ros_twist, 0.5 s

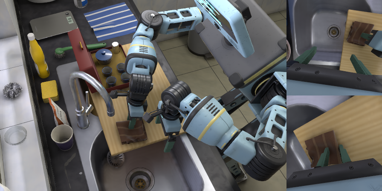R 592 67 29, 22 3 -98, -18 -98 -7, 33. L 520 224 131, 17 -2 -99, -11 -99 0, 110. Base. Camera 784 821 1141, -20 -60 -77, -95 33 -1

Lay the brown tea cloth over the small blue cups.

right_twist: {linear: {x: 0.003, y: 0.028, z: 0.001}, angular: {x: 0.00, y: 0.00, z: 0.00}}
right_gripper: {position: 0.021}
left_twist: {linear: {x: 0.000, y: 0.000, z: 0.000}, angular: {x: 0.00, y: 0.00, z: 0.00}}
left_gripper: {position: 0.110}
cmd_vel: {linear: {x: 0.000, y: 0.000}, angular: {z: -0.002}}
